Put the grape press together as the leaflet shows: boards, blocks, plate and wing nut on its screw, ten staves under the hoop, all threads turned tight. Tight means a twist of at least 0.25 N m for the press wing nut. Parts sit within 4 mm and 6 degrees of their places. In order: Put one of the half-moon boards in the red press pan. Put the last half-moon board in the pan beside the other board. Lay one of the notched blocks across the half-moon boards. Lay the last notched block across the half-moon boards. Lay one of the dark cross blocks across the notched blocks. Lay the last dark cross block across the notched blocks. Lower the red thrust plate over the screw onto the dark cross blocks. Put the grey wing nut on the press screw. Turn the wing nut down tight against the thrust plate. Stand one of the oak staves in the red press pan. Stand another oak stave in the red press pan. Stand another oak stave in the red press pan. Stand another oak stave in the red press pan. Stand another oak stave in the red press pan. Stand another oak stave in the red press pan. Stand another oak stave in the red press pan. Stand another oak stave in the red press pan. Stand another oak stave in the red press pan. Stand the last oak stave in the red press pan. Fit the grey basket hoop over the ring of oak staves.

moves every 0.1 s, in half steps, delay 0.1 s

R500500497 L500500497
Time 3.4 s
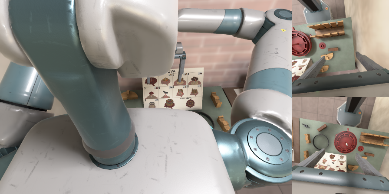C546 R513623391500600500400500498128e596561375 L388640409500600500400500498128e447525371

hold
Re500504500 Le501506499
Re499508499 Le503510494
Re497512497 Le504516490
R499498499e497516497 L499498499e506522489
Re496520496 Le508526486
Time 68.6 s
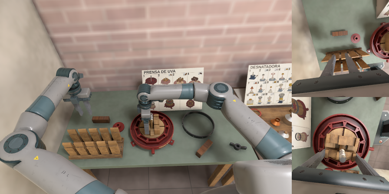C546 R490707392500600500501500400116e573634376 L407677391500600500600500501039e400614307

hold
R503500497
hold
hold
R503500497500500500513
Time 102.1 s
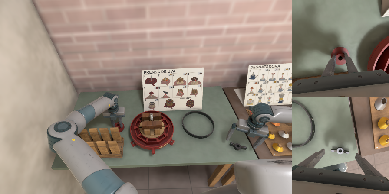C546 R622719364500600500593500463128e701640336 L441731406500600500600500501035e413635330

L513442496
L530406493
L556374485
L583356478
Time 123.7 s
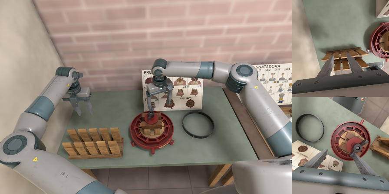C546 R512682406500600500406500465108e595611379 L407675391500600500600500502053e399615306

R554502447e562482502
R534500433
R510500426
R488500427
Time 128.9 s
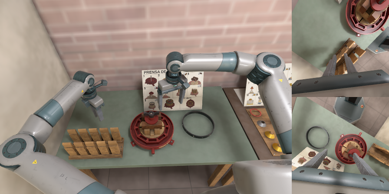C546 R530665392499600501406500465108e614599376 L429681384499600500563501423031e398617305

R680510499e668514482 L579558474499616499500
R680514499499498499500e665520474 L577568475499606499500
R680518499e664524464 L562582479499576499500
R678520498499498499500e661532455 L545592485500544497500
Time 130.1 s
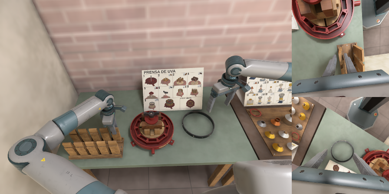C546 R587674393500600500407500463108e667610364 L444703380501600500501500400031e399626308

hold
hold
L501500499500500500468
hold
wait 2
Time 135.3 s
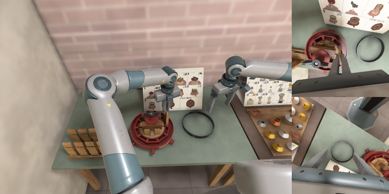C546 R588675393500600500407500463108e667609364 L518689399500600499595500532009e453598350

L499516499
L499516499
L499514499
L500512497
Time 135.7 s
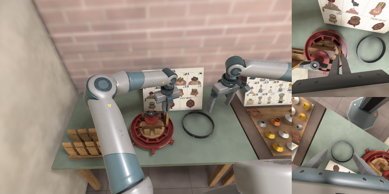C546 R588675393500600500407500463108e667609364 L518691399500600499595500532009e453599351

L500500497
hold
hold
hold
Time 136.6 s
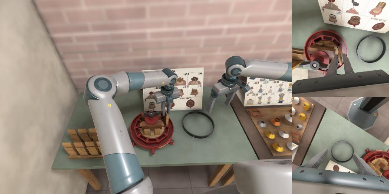C546 R588675393500600500407500463108e667609364 L518691399500600499595500532032e453599351

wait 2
L500500497
L500496497
L500484497
L500464497
L500434497
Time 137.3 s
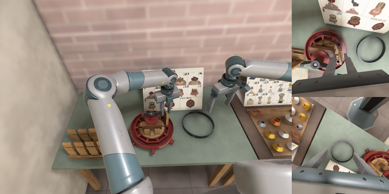C546 R588675393500600500407500463108e667609364 L518690399500600499595500532032e453599351

L497404497500502500500
L490370493500514500500
L473350485499532499500
L444354468499558499500
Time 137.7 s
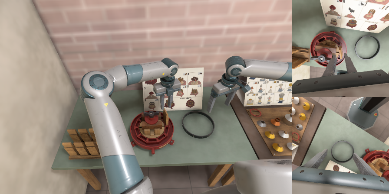C546 R588675393500600500407500463108e667609364 L517671399500600500597500526032e452590346

L412382450499580499500e419468437
L380440434500598500500e387500429
L360496423500606500500e366532425
L350544418500610500500e356562421
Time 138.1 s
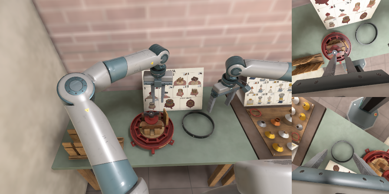C546 R588675393500600500407500463108e667610364 L501657390500600500597500477032e436588335

L350570418500612500500e359578418
L350582418499612501500e366586411
L353586418499612501500e376590404
L355588417499612501500e385590394
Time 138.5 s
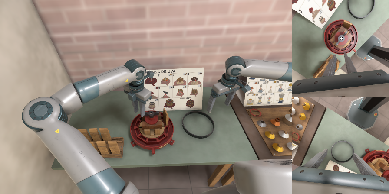C546 R587674393500600500407500463108e667609364 L479667379500600500571500430032e418597324

L356590418499610501500e395590387
L359596421499598501500e408588382
L366600425499582501500e421582381
L392610439499554501500
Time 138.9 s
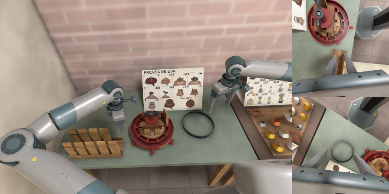C546 R587674393500600500407500463108e667609364 L456682366500600500521500402032e400612306

L422614454499532501500
L457600472
L480580486
L494548494
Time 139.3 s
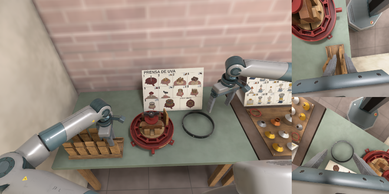C546 R587674393500600500407500463108e667610364 L444699359500600500502500400032e392623293

hold
hold
hold
hold
L501500499500500500468
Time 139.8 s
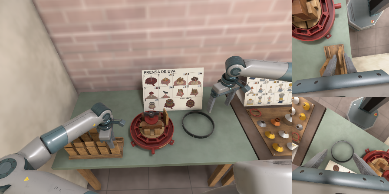C546 R587674393500600500407500463108e667610364 L443703359499600500502500400032e392626292

hold
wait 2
L501498499
L501484499
L501464499
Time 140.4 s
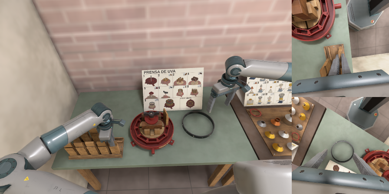C546 R587674393500600500407500463108e667610364 L443703359499600499501499400009e392626293

L504430501500498500500
L511400506500492500500e507456504
L527372518500476500500e519436524
L546356533500456500500
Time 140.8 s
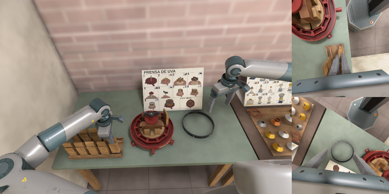C546 R587674393500600500407500463108e667610364 L444694359500600500503500400009e392623292

L567356549500430500500
L583364558500408500500
L596378568500392500500e575406590
L604388574500386500500e586404592
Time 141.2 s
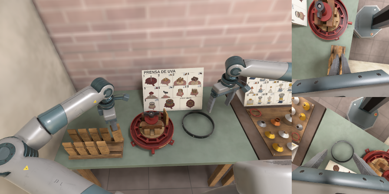C546 R587674393500600500407500463108e667609364 L453671366500600499535500406009e398610302

L609398578500384500500e597402589
L611402578501382501500
L611404581503382500500
L611404581503382500500
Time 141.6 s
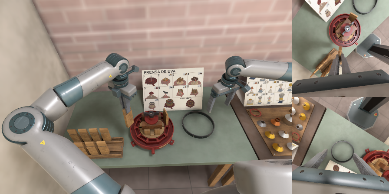C546 R587675393500600500407500463108e667609364 L472652380500600499588499453009e418591320

L613406582503382500500
L613408582501382501500e638420562
L617420583501382501500e649428559
L618442585501384501500e652444559
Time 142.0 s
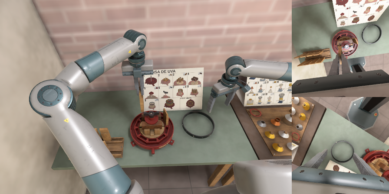C546 R587674393500600500407500463108e667609364 L489637394500600499599500517009e439578331

L610496579503392500500e632474559
L594554569504402501500
L567612549503424500500
L541650529503444500500
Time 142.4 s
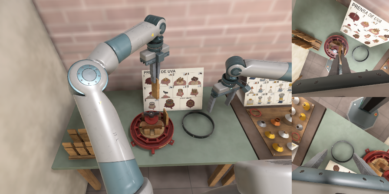C546 R588675393500600500407500463108e667609364 L507636407500600500572500569009e458576340

L520672514
L507678504500484500500
L501668499
L499650496e488560530
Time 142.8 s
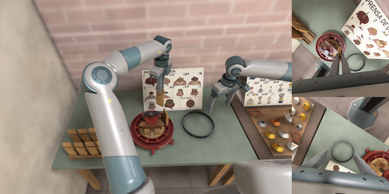C546 R587674393500600500407500463108e667609364 L511659410499600500558500581009e457583345

L499616496
L499582496
L501546496
L500522497
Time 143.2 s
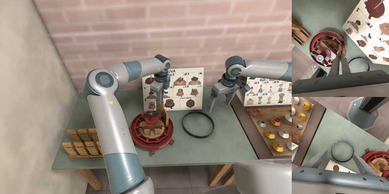C546 R588674393500600500407500463108e667609364 L511680410500600500557501582009e456592349

hold
hold
hold
hold
L499502496500502500500
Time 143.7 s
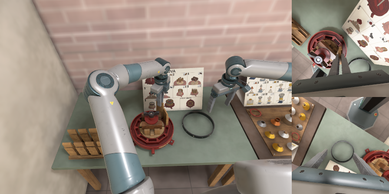C546 R588675393500600500407500463108e667609364 L511683410500600500557500582009e456593349

L499506496
L499510496
L500514497
L500514497
L500516497
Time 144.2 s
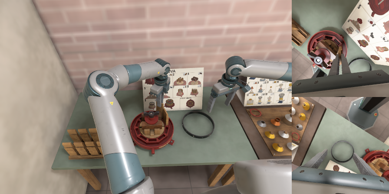C546 R588675393500600500407500463108e667609364 L510684410500600500558500581009e455594350

L500514497
L499516499
L499516499
L499516499
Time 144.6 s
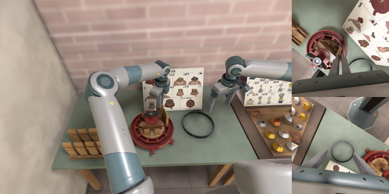C546 R588675393500600500407500463108e667609364 L511687410500600500558500581009e455595350

L499516499
L500516497
L500516497
L500516497
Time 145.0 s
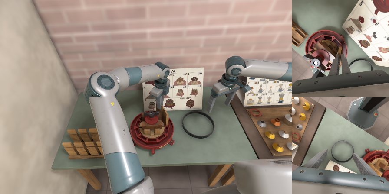C546 R588675393500600500407500463108e667609364 L510689410500600500558500581009e455596351

L500516497
L500514497
hold
L499500499
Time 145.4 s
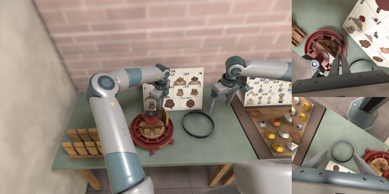C546 R588674393500600500407500463108e667609364 L510691410500600500558500581009e455597351

hold
hold
hold
L500500497
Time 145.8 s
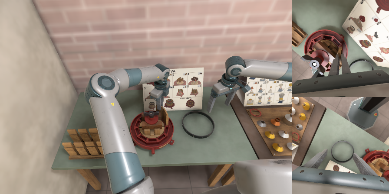C546 R588675393500600500407500463108e667609364 L510691410500600500558500581009e455597351

hold
L500500497500500500523
hold
hold
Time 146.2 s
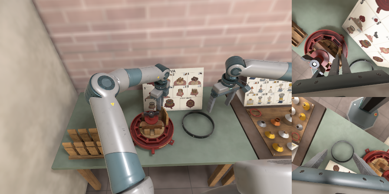C546 R588675393500600500407500463108e667609364 L510691410500600500558500581032e455597351

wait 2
L499500499
L499492499
L499478499
L497456497
L491430494
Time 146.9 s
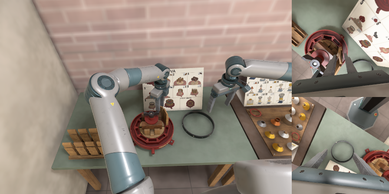C546 R588675393500600500407500463108e667609364 L510690410500600500558500581032e455597351

L466418486500496500500
L425420471501490499500
L383440456500480500500
L351466444500472500500
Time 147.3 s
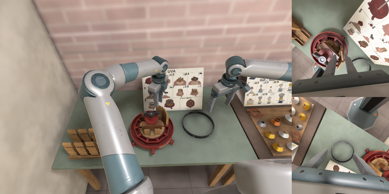C546 R588675393500600500407500463108e667609364 L506678408500600500557500582032e451591346

L335492440500464500500e381488412
L332510437500460500500e372516411
L329518437500458500500e373532410
L328522436499456501500e376548407
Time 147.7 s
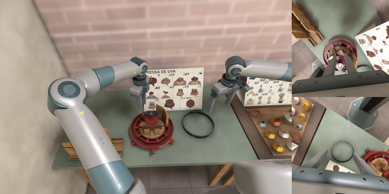C546 R587675393500600500407500463108e667609364 L481675399500600501541499591032e432588332

L328526436499456501500e381562404
L329532437499456501500
L337544438499460501500e398580404
L342562441499464501500
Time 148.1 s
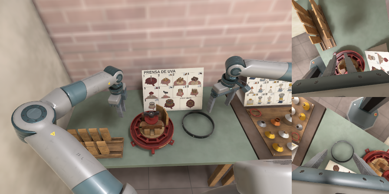C546 R587675393500600500407500463108e667609364 L450679388500600501515499599032e408600312

L365584449499472501500
L402604463500482503500
L445606477
L476592488e484554496
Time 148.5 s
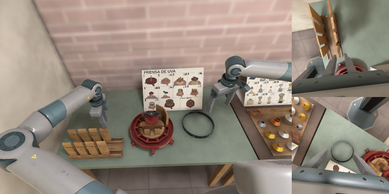C546 R587674393500600500407500463108e667609364 L431690381500600500500500600032e399609303

L491566494e490546502
hold
hold
hold
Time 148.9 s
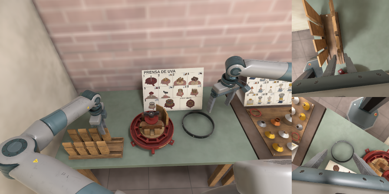C546 R587674393500600500407500463108e667609364 L428703380499600500499500600032e397617302

hold
hold
hold
L501500499500500500468
hold
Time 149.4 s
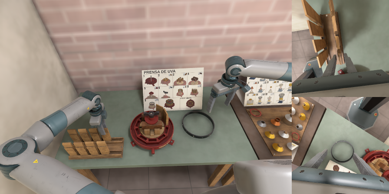C546 R587674393500600500407500463108e667609364 L428703380499600500499500600032e397618302

hold
hold
L500494497
L500478497
L504450499
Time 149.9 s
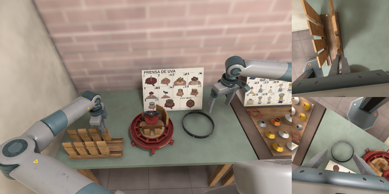C546 R587674393500600500407500463108e667609364 L428703380499600500499500600009e397617302

L511414503500504500500
L528386511500518500500
L551366525500546500500
L573366532500574500500e542436546
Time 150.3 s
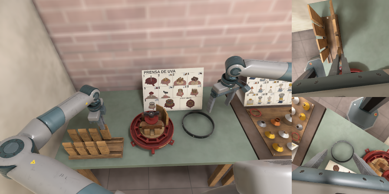C546 R587674393500600500407500463108e667609364 L430689381499600501504499600009e399612303

L584378537500598500500e547440555
L585392538500610500500e552446559
L587406540499616499500e553458560
L587412540499618499500e556464563
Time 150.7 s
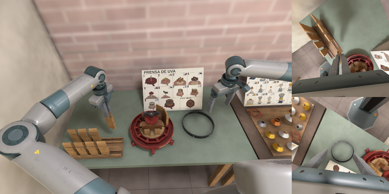C546 R587674393500600500407500463108e667609364 L441671386500600501547500588009e404604309

L590418540500620500500e560466564
L591418541500620500500e564468566
L591418541500620500500e567468563
L591418541500620500500e572470564
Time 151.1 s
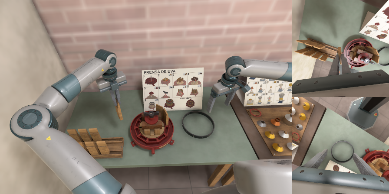C546 R587674393500600500407500463108e667609364 L457656394500600500595500533009e416597322

L591420541501620499500e576470563
L591420541501620499500
L590420540500620500500
L591424541500620500500
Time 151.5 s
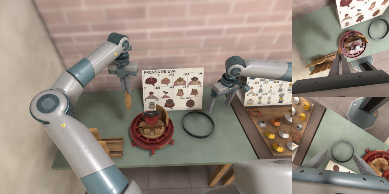C546 R587675393500600500407500463108e667609364 L469644400500600500597500475009e425593330

L597434544500620500500e603472558
L601462545500620500500e603472552
L601506545501620501500e590494551
L588562538501612501500e560528550
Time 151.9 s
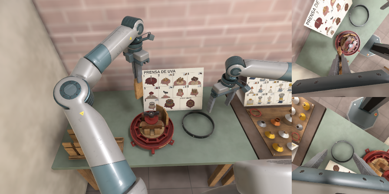C546 R587675393500600500407500463108e667609364 L484633408500600499560499420009e441589339

L564616529501594499500e523562545
L538654518501568499500
L517674508
L507676501501518499500
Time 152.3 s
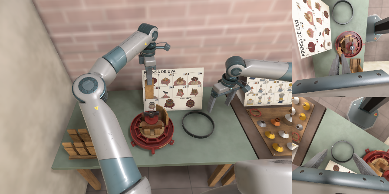C546 R588675393500600500407500463108e667609364 L496647414499600499509500400009e447595347

L503664497
L501640496
L501606496
L500570497
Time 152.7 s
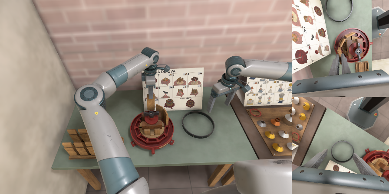C546 R587675393500600500407500463108e667609364 L497676414500600500501500400009e442612350

L500536497
L500516497
hold
hold
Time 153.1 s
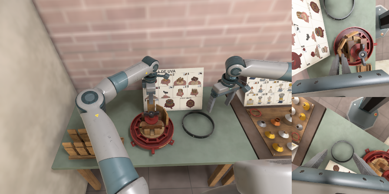C546 R587674393500600500407500463108e667609364 L497683414500600500501500400009e442614350

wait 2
L500502497
L500504497
L500508497
L500512497
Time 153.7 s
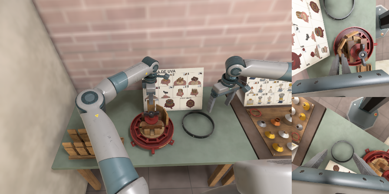C546 R588675393500600500407500463108e667609364 L497683414500600500501500400009e441615350

L500516497
L500516497
L499516499
L499516499
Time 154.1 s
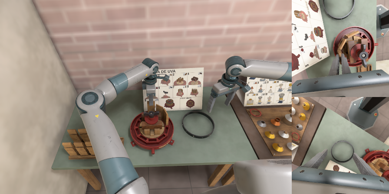C546 R587675393500600500407500463108e667609364 L497686414500600500501500400009e441616350

L499516499
L500516497
L500516497
L500516497
